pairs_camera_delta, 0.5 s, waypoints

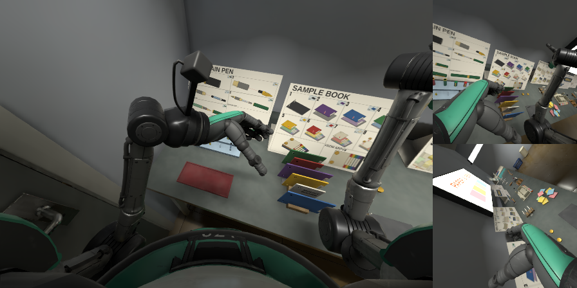R 483 -155 285, 57 -61 54, 75 66 -4, 96, tips 15 -12 123, 21 106 124, 4 106 125, -13 107 122, -28 104 102. L 99 8 298, 80 59 14, -34 62 -71, 96, tips 15 12 123, 21 -106 124, 4 -106 125, -13 -107 122, -28 -104 102. Base. Head 1 50. Camera 572, 0 -60 -80

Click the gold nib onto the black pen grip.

R: position x=+0 y=+0 z=+0 grip=-22 index index_x=-6 index_y=+0 index_z=+0 middle middle_x=+2 middle_y=-60 middle_z=-36 ring ring_x=+2 ring_y=-63 ring_z=-31 little little_x=+6 little_y=-54 little_z=-7 | L: position x=+0 y=+0 z=+0 | base forward=+0 left=+0 turn_left=+0.0 | head pan=+0.1 tilt=+0.0
